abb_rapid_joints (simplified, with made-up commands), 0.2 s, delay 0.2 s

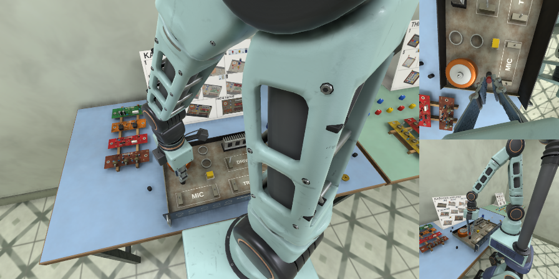R joints -29 9 3 141 0 30 97, 280 154 78, 0 0 -100, -90 -43 0, 14. Torso joints 318. Base. Camera -9 120 644, 58 -12 -81, -21 -98 0
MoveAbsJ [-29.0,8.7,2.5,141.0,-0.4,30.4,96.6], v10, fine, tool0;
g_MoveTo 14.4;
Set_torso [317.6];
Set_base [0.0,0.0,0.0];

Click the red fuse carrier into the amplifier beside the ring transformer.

MoveAbsJ [-29.1,9.8,2.5,141.3,-0.6,29.1,96.7], v30, fine, tool0;
g_MoveTo 0.1;
Set_base [0.0,-0.2,0.0];
